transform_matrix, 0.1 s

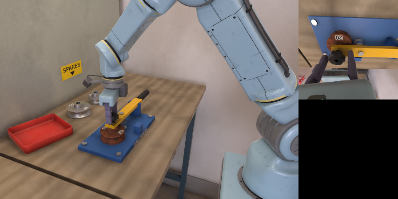R 543 -25 99, 0 0 -100, 22 -98 0, 52. Base. Camera 227 547 446, 30 -86 -42, -94 -34 4
matrix: 0.977 0.215 -0.002 0.543 0.215 -0.977 0.002 -0.025 -0.001 -0.003 -1.000 0.099; gripper: 0.052
base: 0.000 0.000 0.000

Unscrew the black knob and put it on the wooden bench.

matrix: 0.958 -0.285 0.000 0.532 -0.285 -0.958 0.003 -0.020 -0.001 -0.003 -1.000 0.099; gripper: 0.012
